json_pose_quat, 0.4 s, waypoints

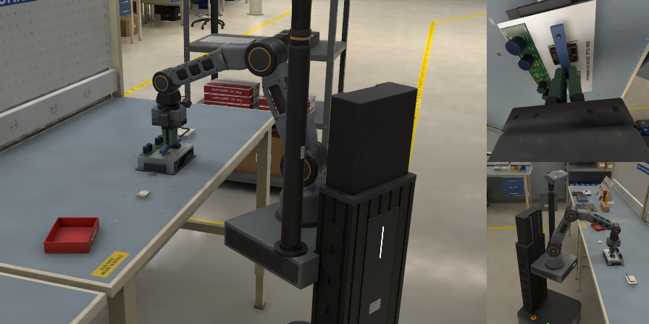R 472 175 80, -1 -1 -100, -85 -53 1, 8. Base. Camera -1056 1196 700, 71 -61 -35, -65 -76 1
{"arm": {"position": [0.472, 0.175, 0.080], "rotation": [0.005, 0.876, -0.483, 0.000], "gripper": 0.008}, "base": [0.000, 0.000, 0.000]}

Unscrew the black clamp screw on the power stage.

{"arm": {"position": [0.474, 0.175, 0.080], "rotation": [0.005, 0.874, -0.486, 0.000], "gripper": 0.020}}
